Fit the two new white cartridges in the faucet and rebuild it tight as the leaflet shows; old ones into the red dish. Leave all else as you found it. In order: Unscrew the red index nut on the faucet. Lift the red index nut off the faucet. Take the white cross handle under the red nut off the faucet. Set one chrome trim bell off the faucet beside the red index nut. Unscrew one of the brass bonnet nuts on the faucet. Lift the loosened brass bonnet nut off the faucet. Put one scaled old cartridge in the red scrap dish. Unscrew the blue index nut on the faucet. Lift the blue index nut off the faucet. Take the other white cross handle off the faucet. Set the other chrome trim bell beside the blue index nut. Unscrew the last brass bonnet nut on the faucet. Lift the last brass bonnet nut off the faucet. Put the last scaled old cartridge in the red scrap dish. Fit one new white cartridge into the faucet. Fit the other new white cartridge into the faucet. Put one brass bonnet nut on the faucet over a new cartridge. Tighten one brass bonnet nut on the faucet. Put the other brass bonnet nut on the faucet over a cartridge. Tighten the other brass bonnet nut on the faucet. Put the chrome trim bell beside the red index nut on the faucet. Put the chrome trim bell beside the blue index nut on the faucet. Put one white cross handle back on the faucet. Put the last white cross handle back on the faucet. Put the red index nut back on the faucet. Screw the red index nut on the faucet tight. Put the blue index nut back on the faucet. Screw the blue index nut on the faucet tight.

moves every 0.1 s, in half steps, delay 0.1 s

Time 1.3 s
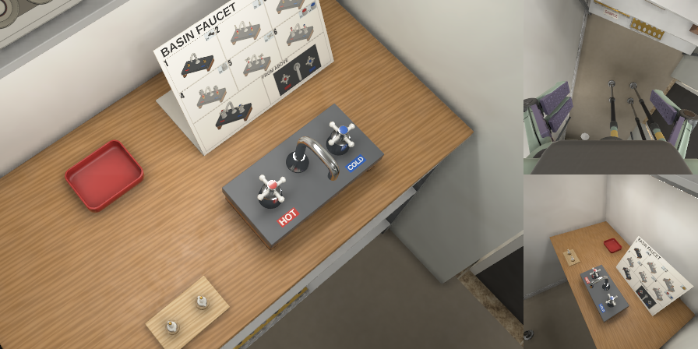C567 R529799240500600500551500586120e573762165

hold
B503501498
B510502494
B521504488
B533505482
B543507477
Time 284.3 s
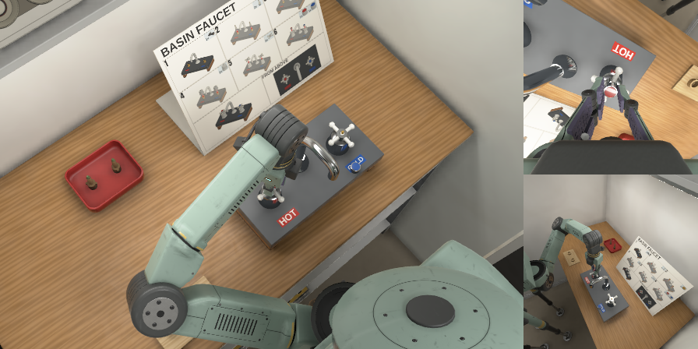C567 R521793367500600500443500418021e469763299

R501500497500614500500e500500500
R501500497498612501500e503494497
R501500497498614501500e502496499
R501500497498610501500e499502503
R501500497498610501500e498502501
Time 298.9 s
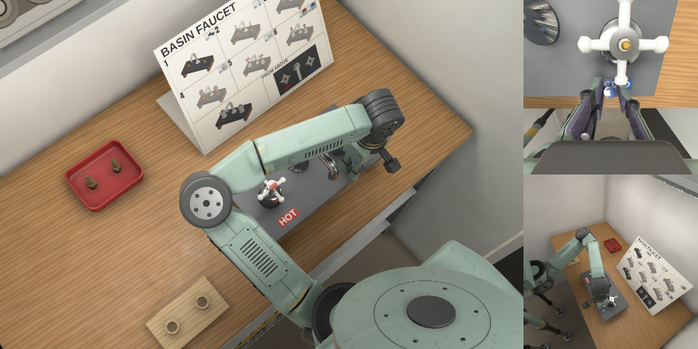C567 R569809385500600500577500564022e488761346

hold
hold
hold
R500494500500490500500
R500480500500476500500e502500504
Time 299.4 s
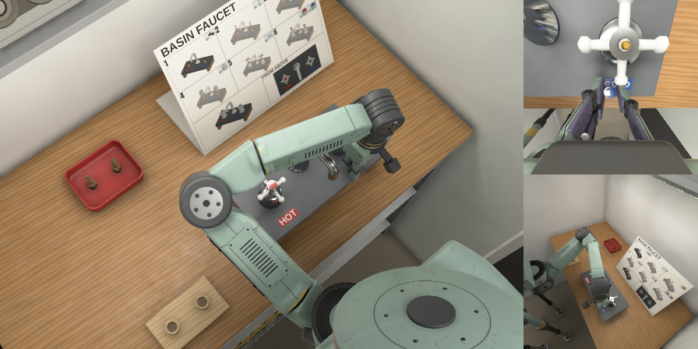C567 R569809385500600500576500565021e488760345

R498464501500448500500e504492500
R499454503500418500500e506488499
R497448503501396502500e511470491
R497440508500388500500e514470491
R490440516500388500500e513480499
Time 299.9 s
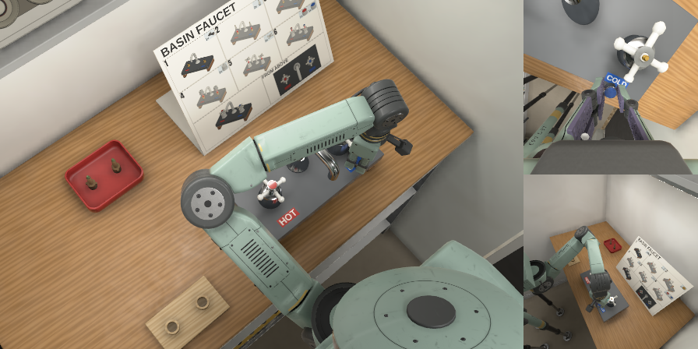C567 R568798386500600500522500598021e490755344

R483444525500386500500e512478497
R477458537500384500500e511482499
R472476544500386500500e509490500
R469492547500386500500e505498502
R472502544500388500500e503504505
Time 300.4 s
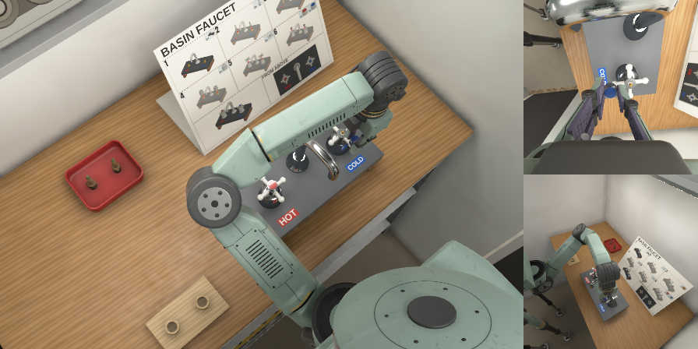C567 R563787394500600500430500571021e492752344

R481510531501404502500e500504504
R490516516501428502500e499500498
R495514504500460500500e498494492
R500508500500482500500e497496495
hold
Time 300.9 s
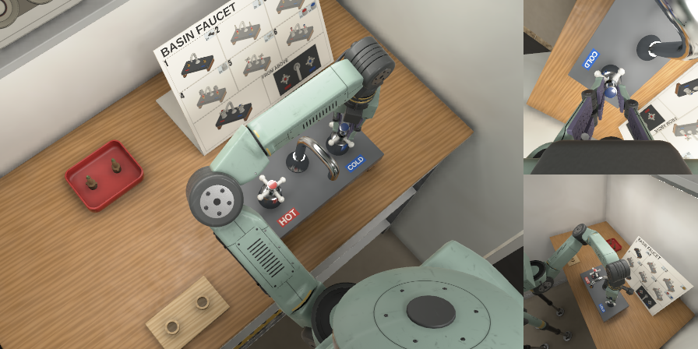C567 R559790399500600500401500515021e492752344

hold
hold
R500502500
R498506501
R499514503
R500520500
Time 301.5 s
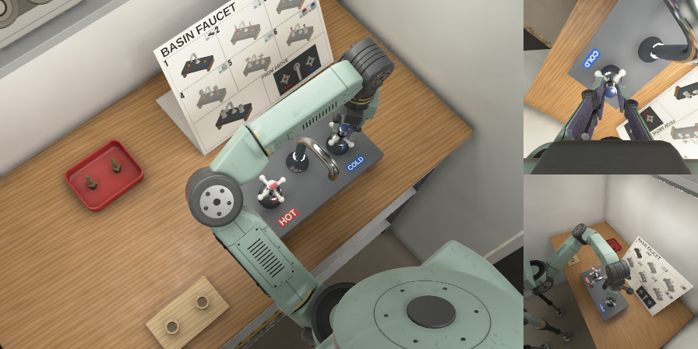C567 R560791399500600500401500514021e492753344

R502514499
hold
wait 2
R500506500500504500500
R500506500500516500500
R500506500500534500500
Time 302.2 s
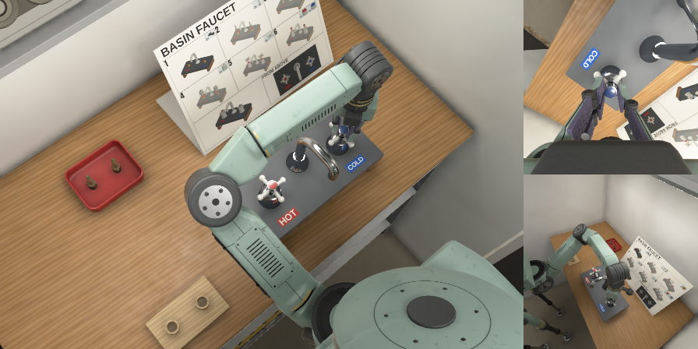C567 R560793400500600500401500516021e492754345

R500506500499566498500
R500506500500594500500
R500506500500610500500
R500506500500614500500e498534521
R500506500498612501500e499522512
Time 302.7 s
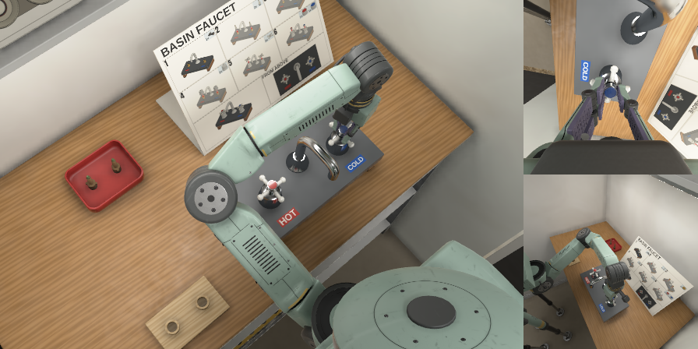C567 R560793400500600501435499576021e491762350

R500506500498610501500e500508504
R500506500498612501500e500508504
R499506498500612500500e499498498
R499506498500614500500e497502499
R499506498498612501500e499498498
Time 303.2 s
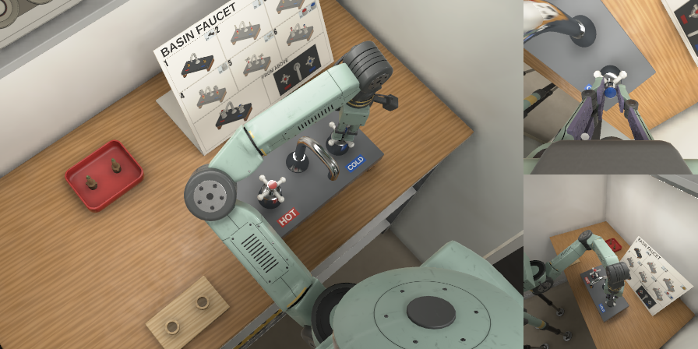C567 R560793400500600501527499596021e491763350

R499506498498612501500e500506504
R499506498498612501500e499506503
R499506498500612500500e499500498
R499506498500614500500e500502500
R499506498500614500500e500502500
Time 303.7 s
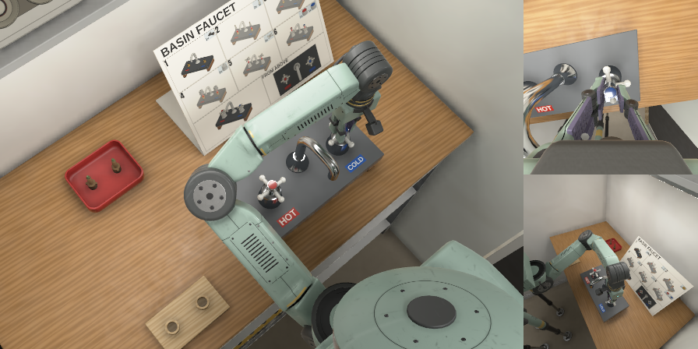C567 R560793400500600500595499532021e491763350

R499506498498614501500e500508504
R499506498501614502500
R497506499500604500500e498510505
R497504499500570500500
R497504499498530501500e499490494
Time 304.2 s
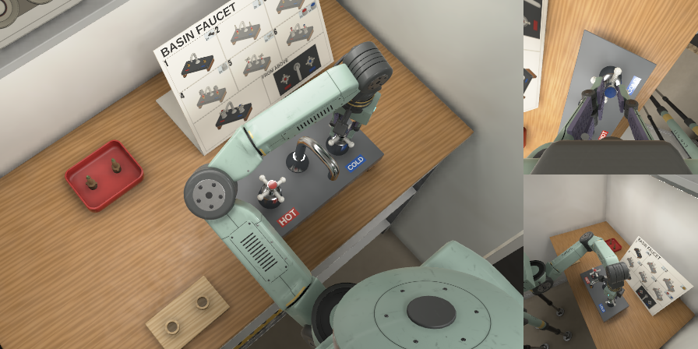C567 R560793400501600500581500442021e491765351

hold
hold
R498504501500498500510
R498504501500496500500
R498504501500484500500
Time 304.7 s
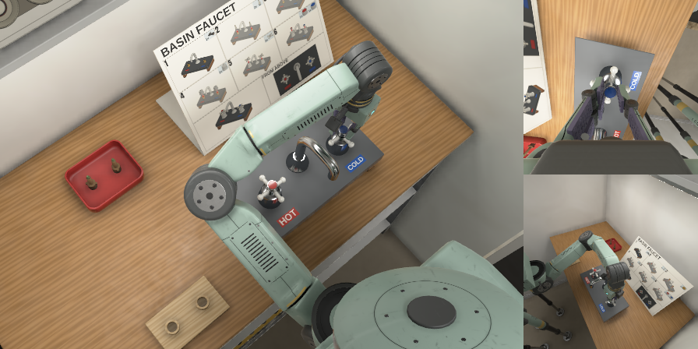C567 R560793400501600500578500438023e490764351

R499502498500468500500
R501500497501436502500
R500500500500406500500
R500498500500390500500
R500498500500390500500e506466480
